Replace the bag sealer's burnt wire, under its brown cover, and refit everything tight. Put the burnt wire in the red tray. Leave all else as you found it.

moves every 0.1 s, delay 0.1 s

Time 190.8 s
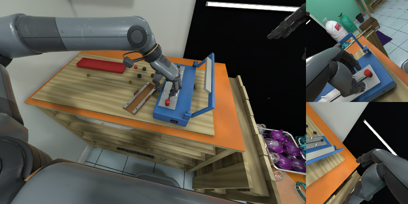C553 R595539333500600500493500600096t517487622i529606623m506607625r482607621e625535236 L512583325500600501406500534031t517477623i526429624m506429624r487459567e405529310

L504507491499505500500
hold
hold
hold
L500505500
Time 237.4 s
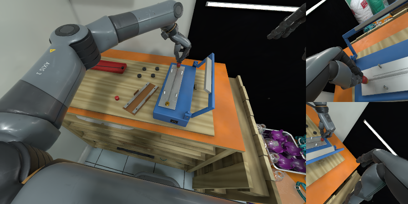C553 R595539333500600500493500600096t517487622i529606623m506607625r482607621e625535236 L533586387500600500400500496000t516460624i524450625m506450624r487459564e448538325

L494489497500501500500t500505500i501489502m500493501r500500501
L485484492500502500500t500515500i502482501m500484501r500500502
L470487483500503500500t500518500i502481501m500481500r500500503
L456494477500504500500t500514500i502484499
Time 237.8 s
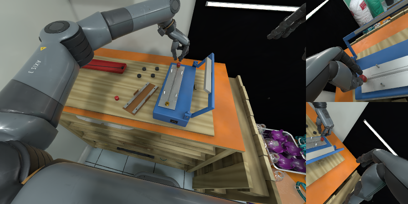C553 R595539333500600500493500600096t517487622i529606623m506607625r482607621e625535235 L526581383500600500400500498020t516472624i525436626m506436625r487459566e438535324

L450502475500505499500t501507500i501492499e444497488
L449508474500506499500t501502500i500497499e446498483
L448512472499506500500i500500499
L450514473499505501500
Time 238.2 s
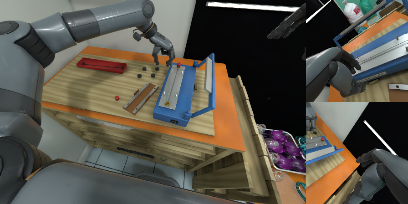C553 R595539333500600500493500600096t517487622i529606623m506607625r482607621e625535235 L507583373501600501400501505033t516478623i526428625m506429624r487459567e420534319

L450515473499505501500t500499500i500501499
L449517473499506500500i500501500
L449518474499506500500e464497469
L449519474499505500500
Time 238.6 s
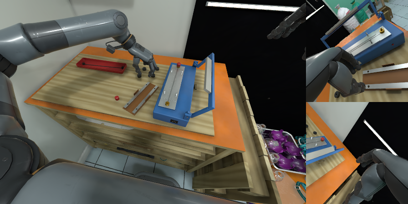C553 R595538333500600500493500600096t517487622i529606623m506607625r482607621e625535236 L482591360501600501401501514032t516478623i526429625m506429624r487459567e397534304

L451520474499505500500
L452520474499506501500
L453520475499505501500
L458518478500504500500
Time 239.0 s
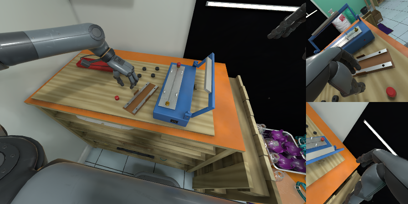C553 R595538333500600500493500600096t517487622i529606623m506607625r482607621e625535236 L461599349501600500402500521032t516478623i526429625m506429624r487459567e385533290

L469513484500504500500
L480508490
L492504496
hold
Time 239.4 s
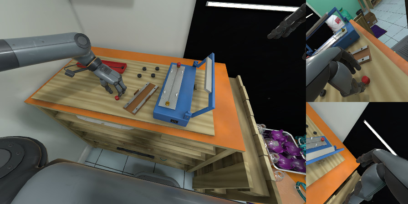C553 R595538333500600500493500600096t517487622i529606623m506607625r482607621e625535236 L452603344501600500403501525032t516478623i526429625m506429624r487459567e382531283

L500500500
hold
L500502500
L500507499
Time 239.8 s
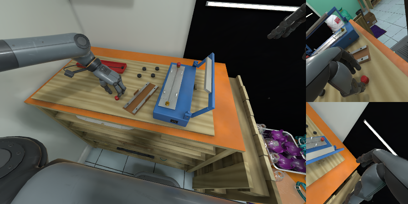C553 R595538333500600500493500600096t517487622i529606623m506607625r482607621e625535236 L452603344501600500403501525032t516478623i526429625m506429624r487459567e382531283

L500511499
L500512499
L500511500
L500510500
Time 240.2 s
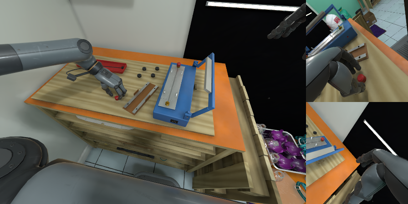C553 R595538333500600500493500600096t517487622i529606623m506607625r482607621e625535236 L452609344501600500403501525032t516478623i526429625m506429624r487459567e382533284

L500508500
L500504500
hold
hold
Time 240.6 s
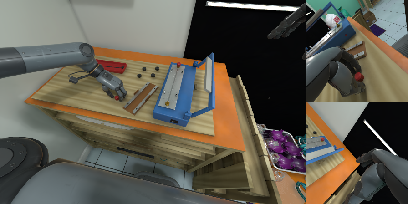C553 R595538333500600500493500600096t517487622i529606623m506607625r482607621e625535236 L452611344501600500403500525032t516478623i526429625m506429624r487459567e382533285

Lt500496500i500505500m500504500
L500500500t500495500i499506500
Li499506500m500505500
Lt500496500i499506500m500505500
Lt500496500i499506500m500505500
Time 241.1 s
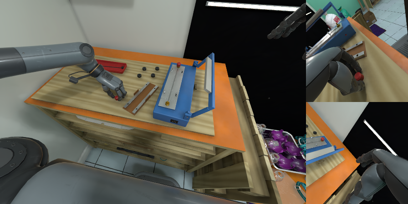C553 R595538333500600500493500600096t517487622i529606623m506607625r482607621e625535236 L452611344500600500403500525021t516472623i525436625m506435624r487459567e382533285

Lt500496500i499506500m500505500
Lt500501500i500502499m500505500
Li500501499m500505500
Lm500505500
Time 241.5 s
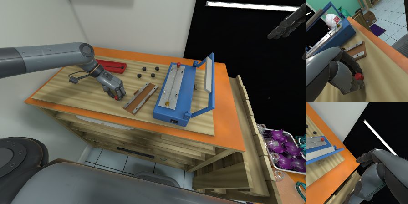C553 R595538333500600500493500600096t517487622i529606623m506607625r482607621e625535236 L452611344501600500403500525016t516472624i525440625m506440625r487459567e382533285

Lt501494499i500503500m500500499
Lt501489498i500505499m500501499r500500497
Lm500500499
L501497499m500503499r500500497
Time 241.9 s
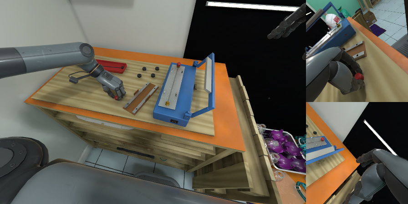C553 R595538333500600500493500600096t517487622i529606623m506607625r482607621e625535236 L452611344501600500403500525014t516471624i525440625m506440624r487459565e382533285

L504489498i500505498r500500497
L512480496500501500500m500504498r500500497
L527474491500502500500r500500497e504491504
L541470486500503500500e507493510
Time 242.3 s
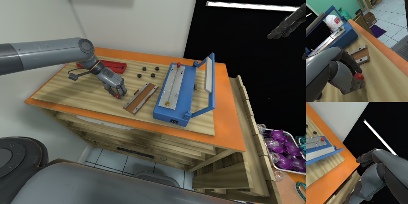C553 R595538333500600500493500600096t517487622i529606623m506607625r482607621e625535236 L458603341501600500403501526013t516470624i525440624m506441624r487459561e383531285

L549469483500504500500m500503499r500500497
L552470482499504500500
L554471482499503500500t501491498i500506499r500499498
L555474481500503500500r500499498
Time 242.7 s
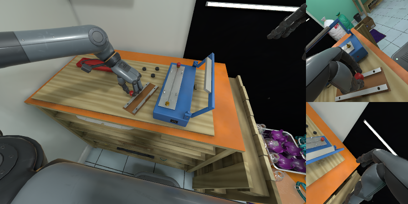C553 R595539333500600500493500600096t517487622i529606623m506607625r482607621e625535236 L480590334500600499405500531014t516470624i525440625m506440624r487459558e388531293

L557477480500504499500t501490497e525497530
L557482481500504499500t501489497i499507498m500504498r500499499
L554492482500503500500m500505498
L545502484500503499500t502489497
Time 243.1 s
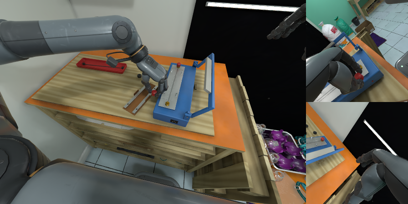C553 R595539333500600500493500600096t517487622i529606623m506607625r482607621e625535236 L505583325499600499407500537013t516470623i525441625m506440624r486458557e401531307

L528513490
L513516496e508505507
L503510499e503501502
hold
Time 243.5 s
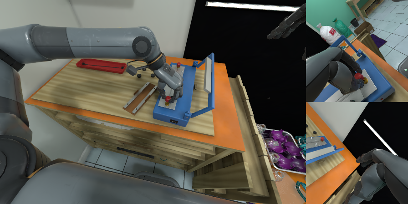C553 R595539333500600500493500600096t517487622i529606623m506607625r482607621e625535235 L513588322500600499408500538013t516470623i525441625m506440624r486458557e406533312

hold
hold
L500501500
L499502499
L499502499500501500500
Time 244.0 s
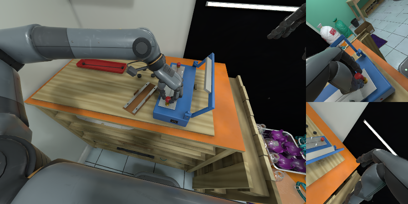C553 R595539333500600500493500600096t517487622i529606623m506607625r482607621e625535236 L513588322500600499408501538013t516470623i525441625m506440624r486458557e406533312

L500502500
L500503500
L500505500
L500506500
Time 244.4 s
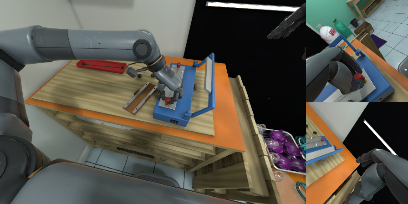C553 R595539333500600500493500600096t517487622i529606623m506607625r482607621e625535236 L513589322500600499408501539013t516470623i525441625m506440624r486458557e406533312

L500506500
L500504500
hold
hold
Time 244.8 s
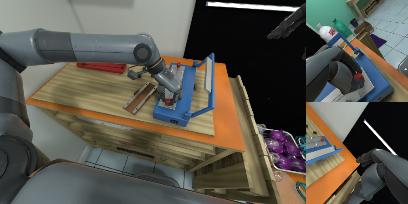C553 R595539333500600500493500600096t517487622i529606623m506607625r482607621e625535236 L513591322500600499408501539013t516470623i525441625m506440624r486458557e406534312

hold
Lt501495499i500504499m500502499
Lt500501500i500501500m500501500
Li500499500m500499500
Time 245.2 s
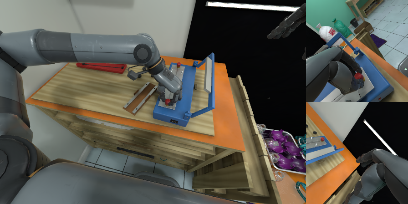C553 R595539333500600500493500600096t517487622i529606623m506607625r482607621e625535236 L513591322500600499408501539014t516470623i525440625m506440624r486458557e406534312

Lt500501500i500498500m500498500
Lt500501500i500498500m500497500
Lt500502500i500497500m500497500
hold
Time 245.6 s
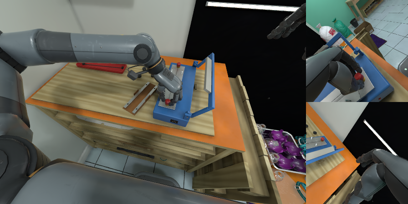C553 R595539333500600500493500600096t517487622i529606623m506607625r482607621e625535236 L513591322500600499408501539017t516472624i525438625m506438624r486458557e406534312

Li500496500m500498500r500501503
Lt501499500i500497499m500498500r500501505
Lr500501505
L500498500r500501506
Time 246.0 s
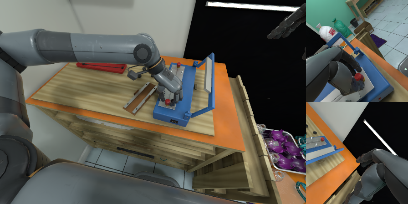C553 R595539333500600500493500600096t517487622i529606623m506607625r482607621e625535236 L513591322500600499408501539022t516473624i525435625m506435625r487458559e406534312

L500493500r500501505
L500490500
L500490500i500501500r500500502
L500492500
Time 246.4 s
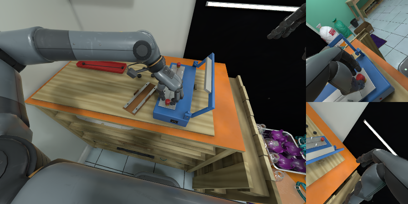C553 R595539333500600500493500600096t517487622i529606623m506607625r482607621e625535236 L513589322500600499408501539022t517472624i525434624m506434625r487460566e406533312

hold
hold
hold
Lt500495500i500504500m500505500
hold
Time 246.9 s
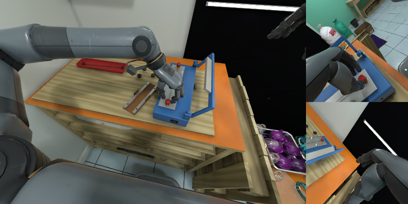C553 R595539333500600500493500600096t517487622i529606623m506607625r482607621e625535236 L513587323500600499408501539019t517471624i525435624m506435625r487460566e406533312

Lt500495500i500504500m500505500
Lt500496500i500504500m500505500
Lt500496500i500504500m500505500
Lt500496500i500505500m500505500
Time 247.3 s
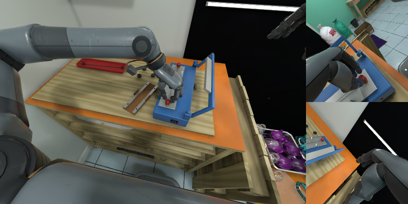C553 R595539333500600500493500600096t517487622i529606623m506607625r482607621e625535236 L513587323500600499408501539009t517466624i525440625m506441625r487460566e406533312

Lt500496500i500505500m500505500
Lt500495500i500505500m500505500
Lt500495500i500505500
Lt500499500i500501500m500501500
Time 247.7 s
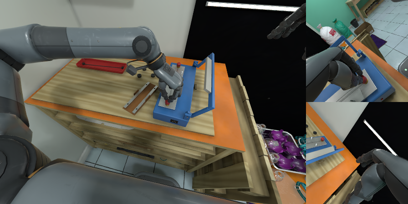C553 R595539333500600500493500600096t517487622i529606623m506607625r482607621e625535236 L513587322500600499408501539000t517460624i524446625m506448625r487460566e406533312

L500501500t501489496i499506498m500506497r500500499
L500503500t504474488i499514494m500513493r500500497
L500507500t504470485i499517493m500515492
L500512500t503479491i499512495m500509495r500500497
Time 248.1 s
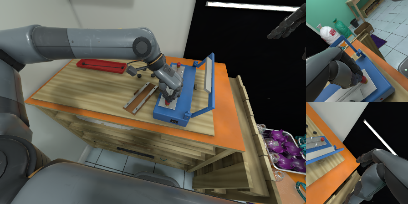C553 R595538333500600500493500600096t517487622i529606623m506607625r482607621e625535236 L513588323501600500408501539000t517457622i524448625m506452623r487459564e406533312

L500516500t502484494i499509496m500506497r500500497
L500520500t502489496i499506497m500504498r500500497
L500521500t501494498i500504498m500501499r500499498
Lt501496499i500503499m500501499r500499500
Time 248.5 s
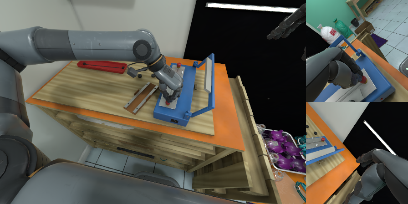C553 R595538333500600500493500600096t517487622i529606623m506607625r482607621e626536237 L513588324501600501408501539000t516457623i524448624m506452624r487459561e407534313

L500518501r500500502
L500511501
L500504501498500501500e501497500
L500497501r500500501
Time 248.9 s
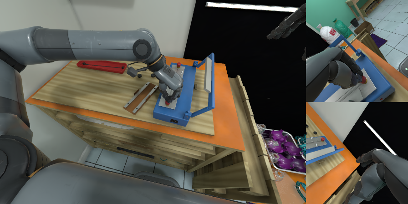C553 R595538333500600500493500600096t517487622i529606623m506607625r482607621e625535236 L513588323501600500408500539000t516459623i524448625m506452623r487459562e406534312

L500494500
L500494499t501494498
L499497499t501493498i500504499
Lt501492497i500505498
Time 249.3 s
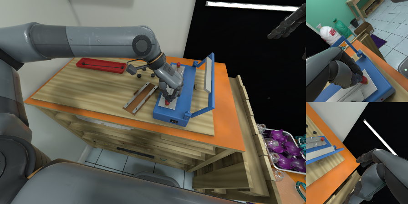C553 R595538333500600500493500600096t517487622i529606623m506607625r482607621e625535236 L513586322500600500408500539000t517458623i524447625m506451624r487459563e406532312

Lt501491497i500506498m500503499
Lt501491496m500504498
L499499501t501491497m500503498
L493493506500501500500t500504501i501494501m500491502
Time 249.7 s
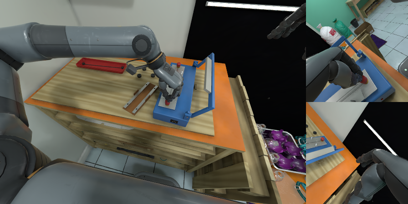C553 R595539333500600500493500600096t517487622i529606623m506607625r482607621e625535236 L513586323500600499408500539000t517457623i524447625m506451624r487459563e406532311

L484486513500503500500t500529504i502477503m500471504r500501502
L470486525500505500500t500546501i504457500m500454501r500501503
L459491534500506500500t500541499r500500503
L453503538500506500500t500524497i502477497m500477497r500500502e487503490
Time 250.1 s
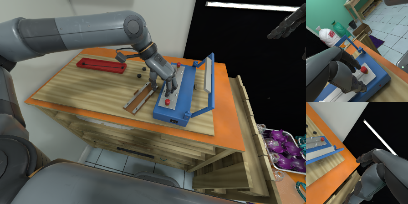C553 R595539333500600500493500600096t517487622i529606623m506607625r482607621e625535236 L503581331501600500410501544058t517490626i527416627m506415627r487460565e403532309

L454518537500507501500e490507493
L464534530500506501500m500497499e496512499
L475546521500505501500
L487542511500504501500
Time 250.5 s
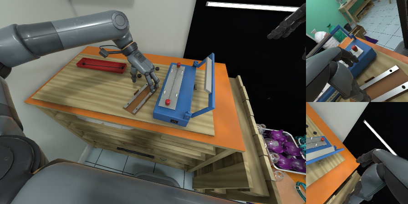C553 R595539333500600500493500600096t517487622i529606623m506607625r482607621e625535235 L485594346500600499415501552087t516505624i528402625m506401624r487460567e398537306

L495531504
L499516500
hold
hold
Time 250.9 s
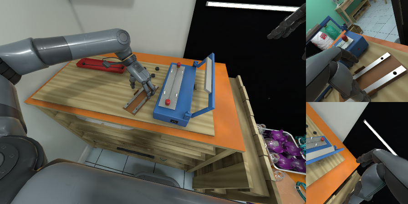C553 R595539333500600500493500600096t517487622i529606623m506607625r482607621e625535236 L483603347500600499416500554088t516505624i528402625m506401624r487460567e399541307

hold
L500505501
L500510501
L500512500500501500500
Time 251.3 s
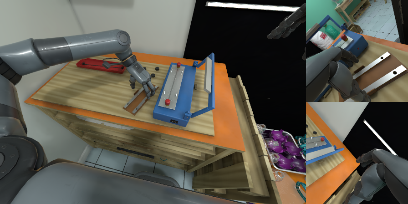C553 R595539333500600500493500600096t517487622i529606623m506607625r482607621e625535236 L483605347500600500416500554088t516505624i528402625m506401624r487460567e399542307

L500512499
L500512499
L500510500
hold
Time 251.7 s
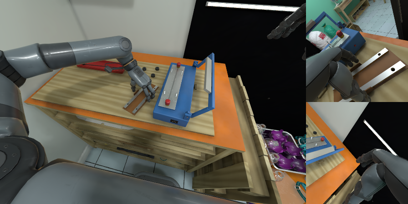C553 R595539333500600500493500600096t517487622i529606623m506607625r482607621e625535236 L483609347500600499416500555088t516505624i528402625m506401624r487460567e399544308

hold
L500500500
hold
Lt500497500i500502500m500503500
Lt500495500i500504500m500505500
Lt500495500i500504500m500506500
Lt500496500i500504500m500505500
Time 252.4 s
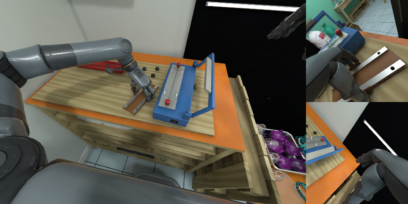C553 R595539333500600500493500600096t517487622i529606623m506607625r482607621e625535236 L483610347500600500416500555080t517502624i528405625m506405624r487460567e399544308

Lt500495500i500504500m500505500
Li500504500m500505500
Lt500501500i500504500m500501500
Lt500496500i500501500m500502500
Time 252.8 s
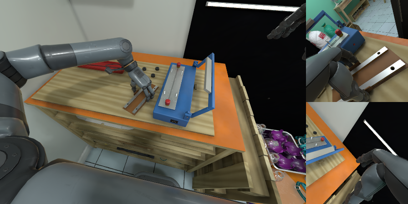C553 R595539333500600500493500600096t517487622i529606623m506607625r482607621e625535236 L483610347500600500416500555073t517499624i528409625m506409624r487460567e399544308

Lt501489501i500503500m500504500r500500498
Lt501482501i500505501m500507500r500500497
L500498500t501483500i500507500m500508499
L500488500500499500500t500484500i499508501m500509500r500500497
L501475500m500510499r500500497e498486497
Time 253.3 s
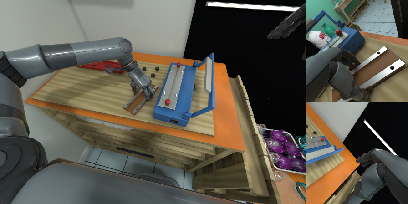C553 R595539333500600500493500600096t517487622i529606623m506607625r482607621e625535235 L483609347500600499416500554071t517497624i528409625m506409624r487460564e399544308

L504458500500498500500r500500497
L509446501500496500500t501484500r500500497
L520443503500494500500
L531450506500493500500r500499497
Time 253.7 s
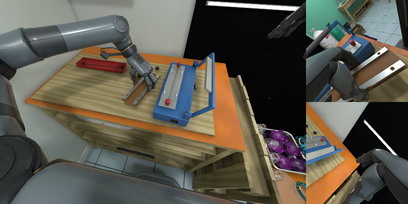C553 R595538333500600500493500600096t517487622i529606623m506607625r482607621e625535236 L488587348500600500413500549071t516497624i528409625m506409624r487460560e400535308

L545467509500492500500e527488518
L555486511500491500500
L558504512500490500500r500499499
L555517511500491499500
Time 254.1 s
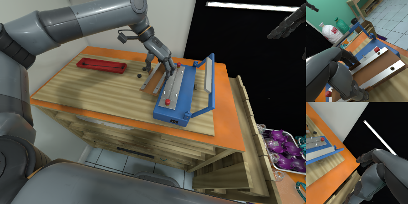C553 R595539333500600500493500600096t517487622i529606623m506607625r482607621e625535236 L510580352499600499407500537071t516497624i528409625m506409624r487459558e415534317

L542519508501493499500e529505513
L526515505501495499500
L512508502
hold
